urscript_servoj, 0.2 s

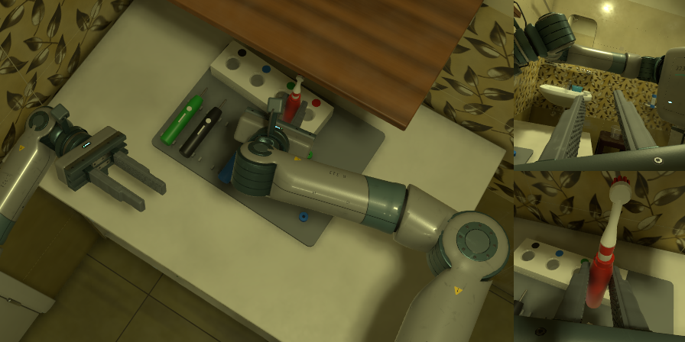R joints 88 33 -90 105 36 -92 -83, 773 -208 994, 73 -27 -63, -40 -91 -7, 26. L joints 57 24 -51 66 -24 96 -61, 580 47 1048, -58 -78 23, -70 62 35, 40. Torso joints 664. Base. Camera 234 -137 2109, 34 0 -94, -1 -100 0
servoj([1.5291, 0.5817, -1.5671, 1.8411, 0.6358, -1.6001, -1.4480]) # right
rq_move(204) # right
servoj([0.9875, 0.4170, -0.8899, 1.1457, -0.4111, 1.6735, -1.0619]) # left
rq_move(176) # left
set_torso([0.664])
set_base([0.000, 0.000, 0.0000])

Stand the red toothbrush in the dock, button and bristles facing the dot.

servoj([1.5160, 0.4988, -1.5865, 1.6290, 0.6353, -1.6646, -1.4264]) # right
rq_move(254) # right
servoj([0.9880, 0.4207, -0.8901, 1.1490, -0.4173, 1.6655, -1.0629]) # left
set_base([0.000, 0.000, -0.0002])
